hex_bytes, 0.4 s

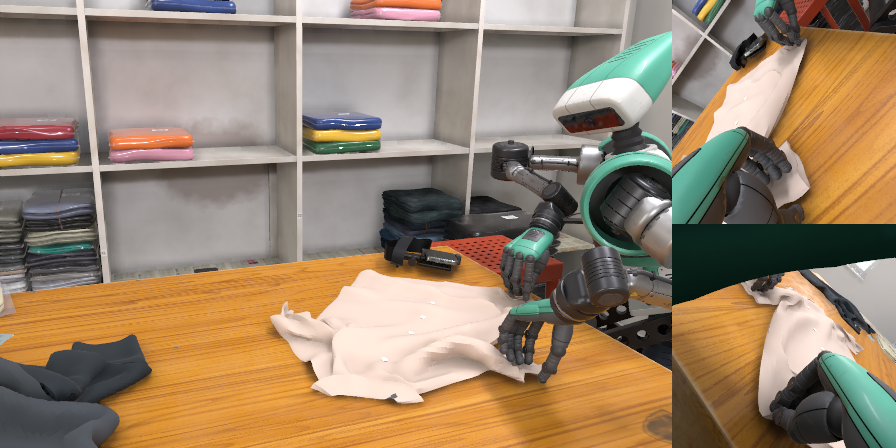R 396 463 1139, -13 98 -12, -71 -17 -68, 0, tips 15 44 124, 21 51 126, 4 44 124, -13 47 122, -28 49 109. L 322 466 846, -15 99 1, 24 4 -97, 36, tips 15 -21 124, 21 -72 125, 4 -72 125, -13 -73 122, -27 -75 109. Camera 484, 0 27 96, 100 -1 0

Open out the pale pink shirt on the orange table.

800800800800800800FFF80080080080080080080080080080080080080080080080D8058428008008009FD800800800800800800800800800800800800800800800
